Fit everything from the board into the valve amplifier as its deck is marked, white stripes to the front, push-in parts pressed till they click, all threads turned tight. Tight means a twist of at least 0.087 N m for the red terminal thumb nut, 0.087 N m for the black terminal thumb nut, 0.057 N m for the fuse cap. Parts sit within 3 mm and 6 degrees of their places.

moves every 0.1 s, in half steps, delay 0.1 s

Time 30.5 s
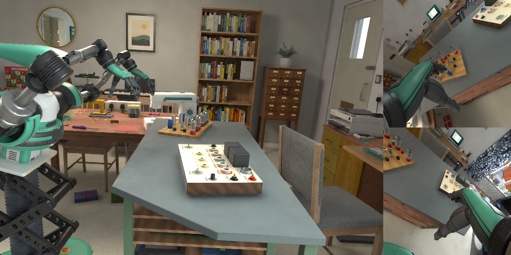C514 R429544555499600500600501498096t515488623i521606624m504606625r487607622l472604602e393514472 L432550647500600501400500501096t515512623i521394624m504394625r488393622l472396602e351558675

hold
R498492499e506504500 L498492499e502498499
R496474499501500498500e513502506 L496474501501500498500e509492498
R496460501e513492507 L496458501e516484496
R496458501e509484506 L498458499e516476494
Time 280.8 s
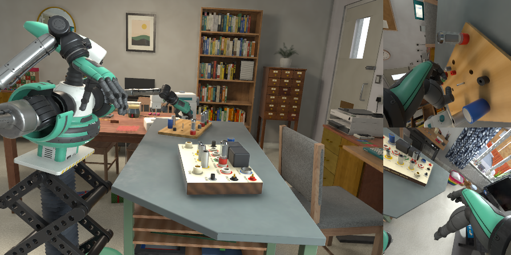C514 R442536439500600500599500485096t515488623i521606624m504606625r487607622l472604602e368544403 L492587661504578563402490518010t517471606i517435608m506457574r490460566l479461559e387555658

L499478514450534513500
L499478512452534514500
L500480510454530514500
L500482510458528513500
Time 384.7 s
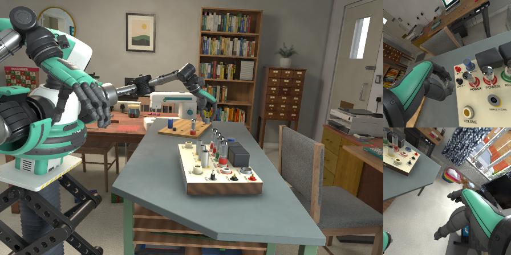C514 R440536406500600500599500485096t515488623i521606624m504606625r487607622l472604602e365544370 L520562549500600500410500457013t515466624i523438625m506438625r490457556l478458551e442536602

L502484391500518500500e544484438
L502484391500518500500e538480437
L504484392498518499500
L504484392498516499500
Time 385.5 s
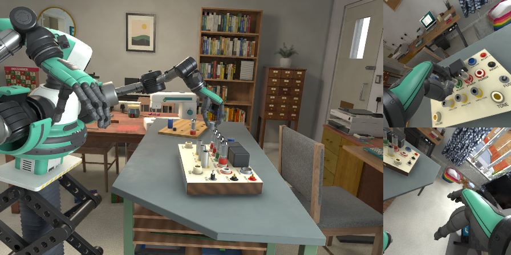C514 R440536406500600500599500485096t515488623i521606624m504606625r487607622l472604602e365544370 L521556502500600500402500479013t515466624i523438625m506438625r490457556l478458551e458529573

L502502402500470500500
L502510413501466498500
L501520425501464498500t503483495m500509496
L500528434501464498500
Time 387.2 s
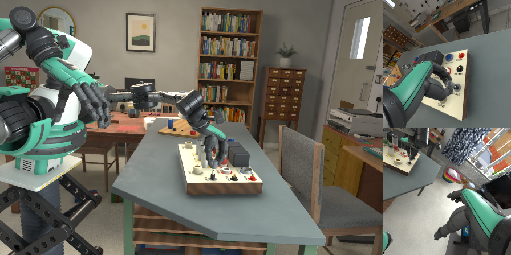C514 R440536406500600500599500485096t515488623i521606624m504606625r487607622l472604602e365544370 L522579467500600500425500434014t515467624i523438625m506438625r490457556l478458551e456537521

L499508502
L498510499
L500512500
L500512500t501483494
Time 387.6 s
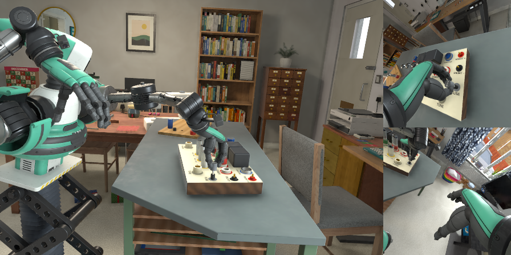C514 R440536405500600500599500485096t515488623i521606624m504606625r487607622l472604602e365544370 L522581467500600500425500434014t515467624i523438625m506438625r490457556l478458551e456538522

L499510502
L499510502
L499510502
L500510500
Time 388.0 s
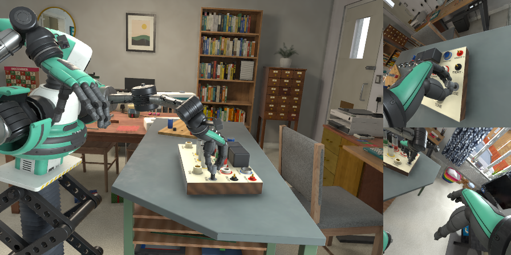C514 R440536405500600500599500485096t515488623i521606624m504606625r487607622l472604602e365544370 L522584467500600500425500434014t515467624i523438625m506438625r490457556l478458551e457539522

L500510500
L500510500
L500498500
L500498500
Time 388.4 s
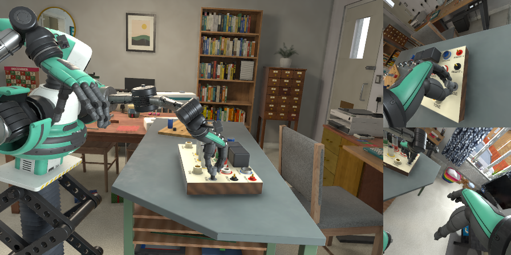C514 R439536406500600500599500485096t515488623i521606624m504606625r487607622l472604602e365544370 L522585467501600500425500434013t515466624i523438625m506438625r490457556l478458551e457540522

L500500500
hold
hold
hold
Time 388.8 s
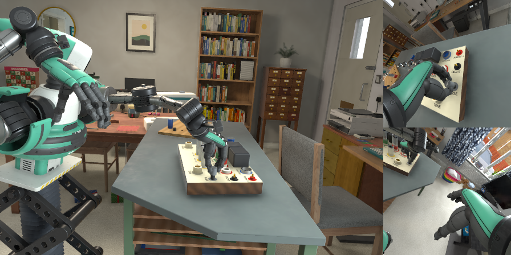C514 R440536405500600500599500485096t515488623i521606624m504606625r487607622l472604602e365544370 L522585467500600500425500434013t515467624i523438625m506438625r490457556l478458551e457540522

L500490500
L500482500
L500476500
L497478501
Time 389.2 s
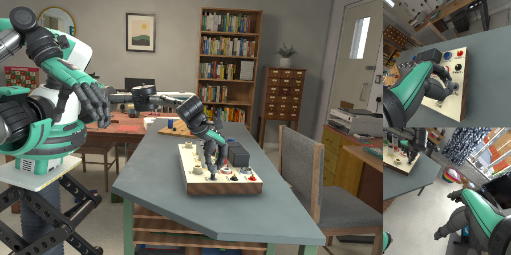C514 R440536405500600500599500485096t515488623i521606624m504606625r487607622l472604602e365544370 L522583467500600500425500434013t515467624i523438625m506438625r490457556l478458551e456539522

L497486501
L500494500
hold
hold
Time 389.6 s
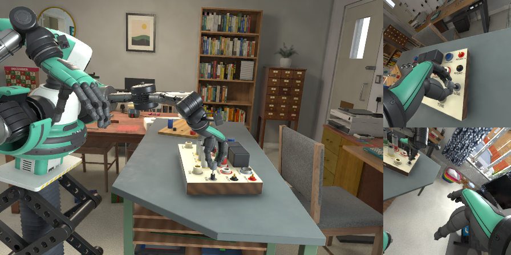C514 R440536406500600500599500485096t515488623i521606624m504606625r487607622l472604602e365544370 L522580467500600500425500434013t515467624i523438625m506438625r490457556l478458551e456538522

hold
L500502500
L500504500
L500508500
L498510499
L500510500
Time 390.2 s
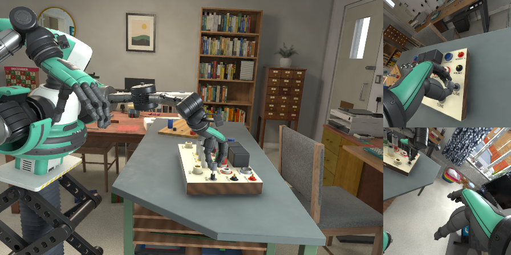C514 R440536405500600500599500485096t515488623i521606624m504606625r487607622l472604602e365544370 L522581467500600500425500434013t515467624i523438625m506438625r490457556l478458551e456538522

L500510500
L500512500
L500512500
L500510500
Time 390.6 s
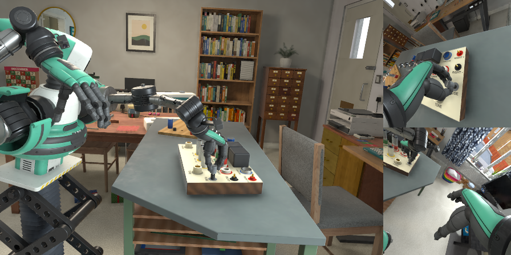C514 R440536405500600500599500485096t515488623i521606624m504606625r487607622l472604602e365544370 L522584467500600500425500434013t515467624i523438625m506438625r490457556l478458551e456540522

L499510502
L499510502
L500506500
L500498500
